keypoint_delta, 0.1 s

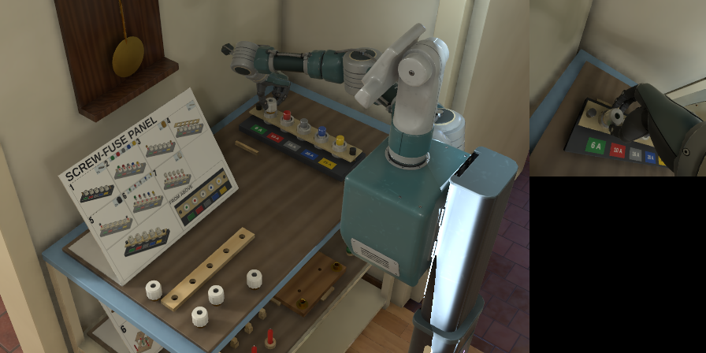R 17 1207 1649, -1 100 -1, 75 2 66, 27, tips 12 25 124, 23 67 125, 5 66 125, -10 43 56, -22 42 51. Base. Camera 1309, 0 67 74, 100 0 0

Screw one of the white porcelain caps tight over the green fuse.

R497501500507500520494499487t507522494i499490497m501492497r500499500l501499501 B500500500
